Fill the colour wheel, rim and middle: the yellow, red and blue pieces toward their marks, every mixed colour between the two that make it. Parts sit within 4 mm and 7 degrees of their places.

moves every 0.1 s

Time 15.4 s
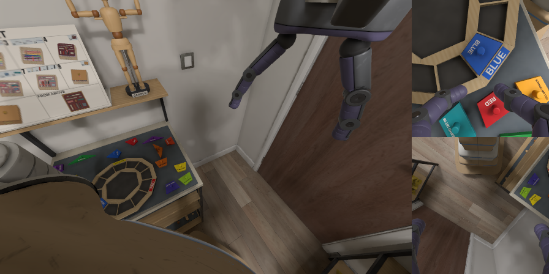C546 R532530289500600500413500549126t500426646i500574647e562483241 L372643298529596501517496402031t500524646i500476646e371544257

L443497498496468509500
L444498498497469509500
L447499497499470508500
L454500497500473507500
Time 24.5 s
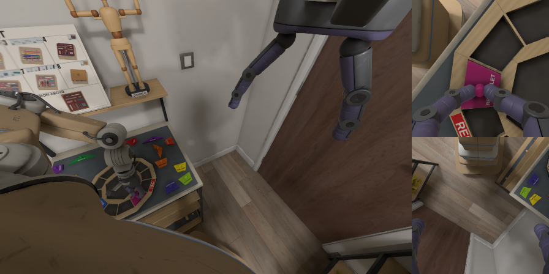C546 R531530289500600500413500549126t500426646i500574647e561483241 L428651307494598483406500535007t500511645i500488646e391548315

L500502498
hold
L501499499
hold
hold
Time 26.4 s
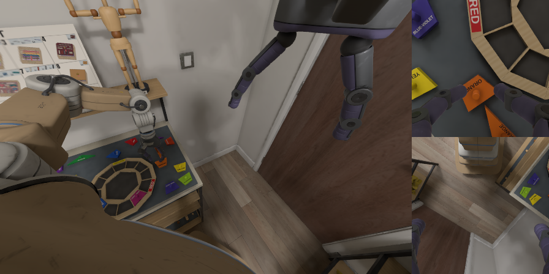C546 R531530289500600500413500549126t500426646i500574647e561482240 L442643349499599484400500509031t500524646i500476647e409545328

L507506521
L503506509501499500500
L501503502501499500500
L501500499
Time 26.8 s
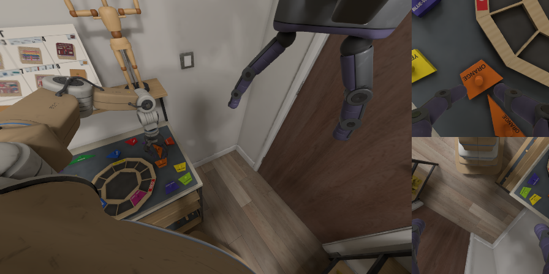C546 R531530289500600500413500549126t500426646i500574647e561482240 L444645354499599485400500507031t500524646i500476647e414547330

hold
hold
L501508497501500500500t500496501i500506500
L502517496
L502517497t500496500i500506500
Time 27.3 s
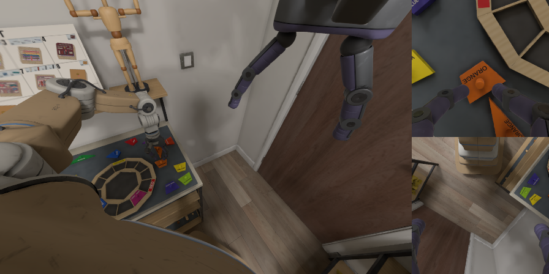C546 R531530289500600500413500549126t500426646i500574647e561482240 L444649354499599486400500507024t500521646i500480647e415549330

L501512498501500500500t500494500i500506500
L500507498t500494500i500506500
L500503498t500495500i500506500
Lt500494500i500506500
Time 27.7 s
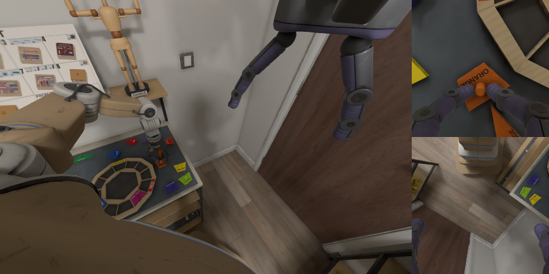C546 R531530289500600500413500549126t500426646i500574647e561482240 L444654353499599486400500507011t500515646i500487647e416551330

Lt500494500i500506500
Lt500498499i500505498
L500497498500501500500t500494497i500511495
L499488498500503500500t500490495i500517492
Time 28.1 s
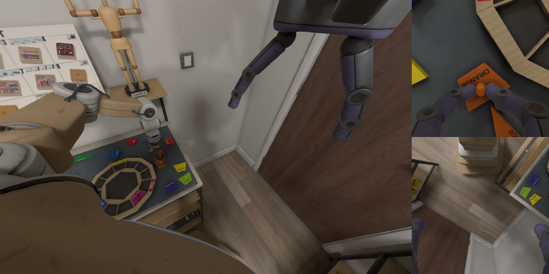C546 R531530289500600500413500549126t500426646i500574647e561483240 L444653353499599486400500508008t500513646i500489647e416551330

L496477497500506500500t500489495i500516492
L487470494500516500500t500488495i500517492
L478468491500527500500e483479495
L472477489500535500500
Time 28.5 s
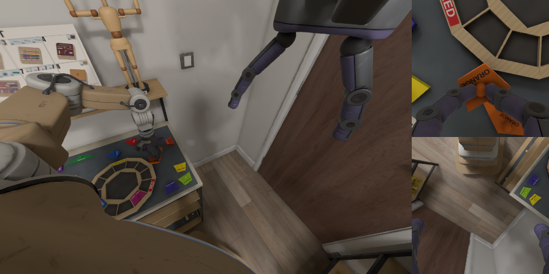C546 R531530289500600500413500549126t500426646i500574647e561483240 L437642351496599488407500536007t500513646i500489647e409544328

L469489488500538501500
L467498487500540501500
L469504488500539500500
L475511490500532500500
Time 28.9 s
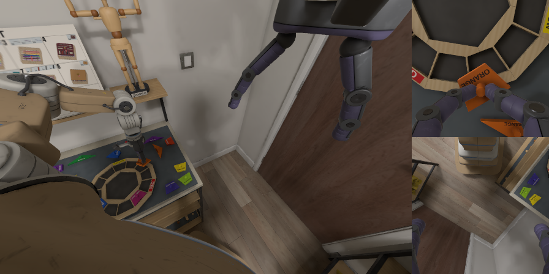C546 R531530289500600500413500549126t500426646i500574647e561483240 L423642347490599492441500581007t500513646i500489647e400542322

L483514492500523501500
L490513495500513501500
L496510497500506500500
L499505498
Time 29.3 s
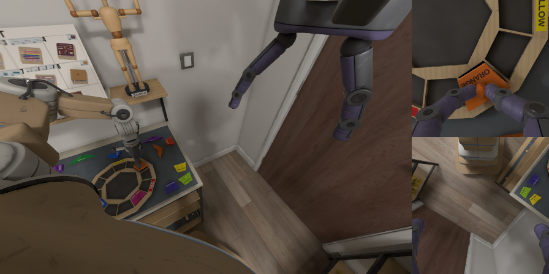C546 R531530289500600500413500549126t500426646i500574647e561483240 L419648346488599494456500590007t500513646i500489647e398544321

hold
hold
hold
hold
hold
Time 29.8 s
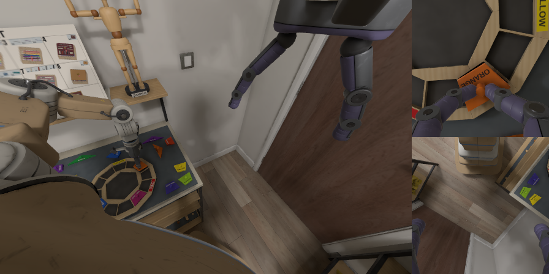C546 R531530289500600500413500549126t500426646i500574647e561483240 L419648346488599494456500590007t500513646i500489647e398544321

L501500499499498500500
L501501499498496500500
L501502499
L501502499
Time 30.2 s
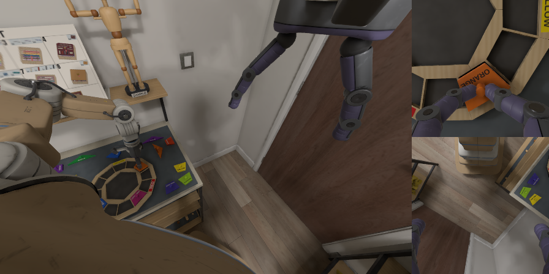C546 R531530289500600500413500549126t500426646i500574647e561483240 L420650346488599492453502588007t500513646i500489647e400545322

L500502499
L500503498
L501503498
L501501499
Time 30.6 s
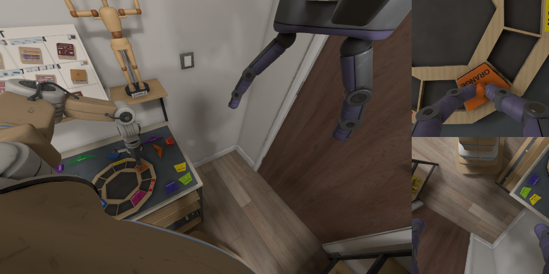C546 R531530289500600500413500549126t500426646i500574647e561483240 L420652346488599492453502588007t500513646i500489647e400546322

L500500499
L500499498
hold
hold
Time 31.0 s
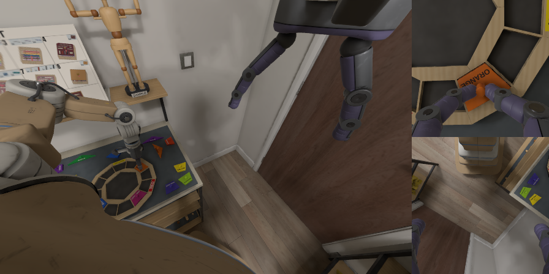C546 R531530289500600500413500549126t500426646i500574647e561483240 L420652346488599492453502588007t500513646i500489647e400546322

Lt500491497i500513495
L501499499t500497499i500504499
Lt500501500i500499500
L501496499t500503500i500497500
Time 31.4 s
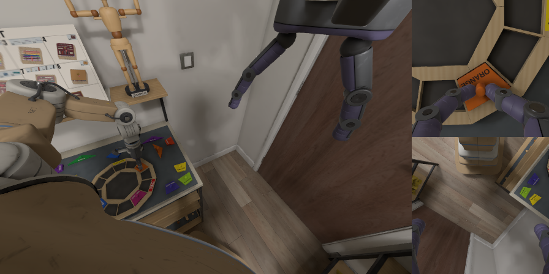C546 R531530289500600500413500549126t500426646i500574647e561483241 L420652346488599492453502588010t500514646i500488647e401546323

L502488501500502500500t500505500i500495500
L504480506501505501500t500512499i500487499
L512477516502512502500t500509499i500490499e512490510
L520478528502521503500t500505500e524488516
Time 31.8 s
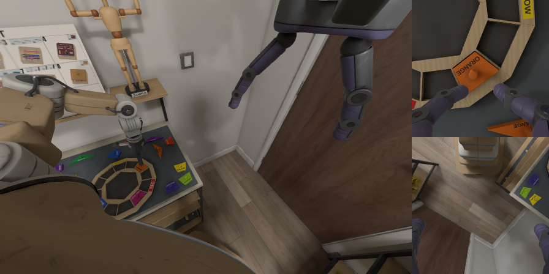C546 R531530289500600500413500549126t500426646i500574647e562482241 L424644352486599496466499594031t500525646i500477646e402543324

L527485541503529505500i500498500
L531495546503533507500t500499500
L533499549503535508500
L532499550503535509500
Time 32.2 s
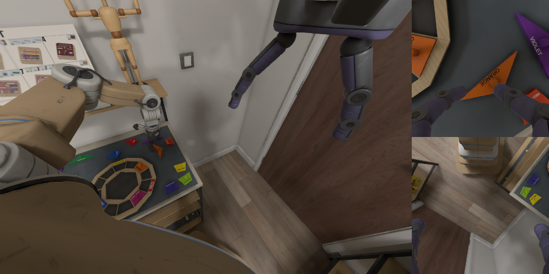C546 R531530289500600500413500550126t500426646i500574647e561483240 L436642372477597508514496599031t500524646i500476646e421542333

L531499548502533510500e559514512
L528500542501530510500e557519506
L522503531501523508500e549518502
L516504521501516506500e539517498
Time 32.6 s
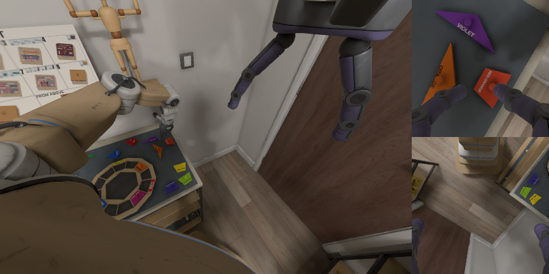C546 R531530288500600500413500549126t500426646i500574647e560482240 L447643389470594518551500586031t500524646i500476646e443548336

L509505513501510504500
L504505506501505502500
L502503501501502501500
hold
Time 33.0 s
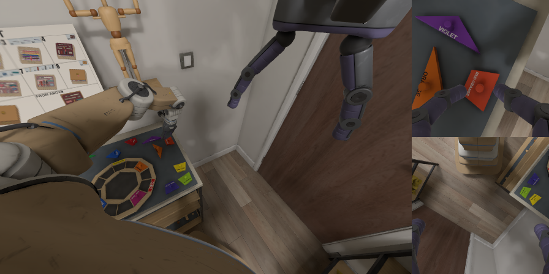C546 R531530288500600500413500550126t500426646i500574647e561482240 L449645392469593521557501582031t500524646i500476646e452552335

hold
hold
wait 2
L499497496
hold
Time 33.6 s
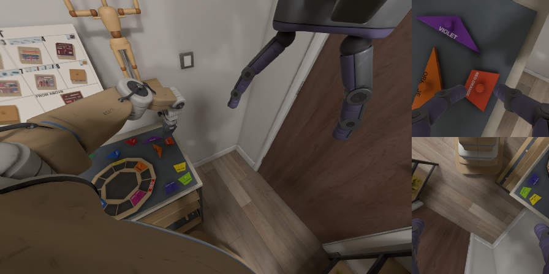C546 R531530288500600500413500549126t500426646i500574647e561482240 L448645392469593521557500582031t500524646i500476646e451552335

hold
hold
L500508496t500496500i500505500
L500517495501501500500
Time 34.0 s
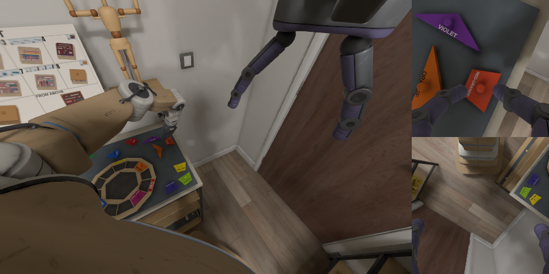C546 R531530289500600500413500549126t500426646i500574647e561482240 L449648392469593521557501582027t500522646i500478647e451553335

L500517496t500496500i500505500
L500511497t500496500i500505500
L500507497t500496500i500505500
L500503498t500496500i500505500
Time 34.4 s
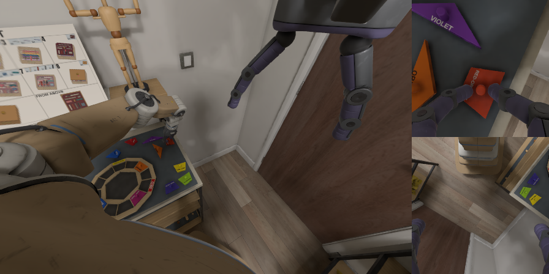C546 R531530288500600500413500549126t500426646i500574647e561482240 L448654392469593522558500582016t500517646i500484647e454558333

Lt500496500i500505500
Lt500496500i500505500
Lt500496500i500505500
L500496497t500499500i500503499
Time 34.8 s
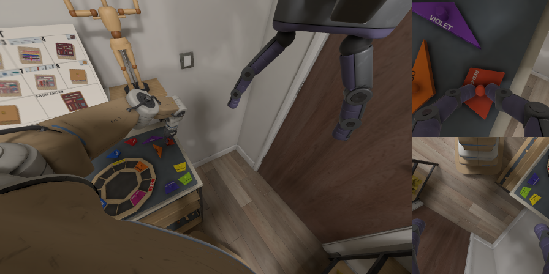C546 R531530289500600500413500549126t500426646i500574647e561482240 L448654392469593522558500582009t500513646i500488647e454559333

L499487496t500495498i500509496
L497477494t500491496i500514493
L493468489t500489495i500515493
L490465481t500489495i500516493e462474505
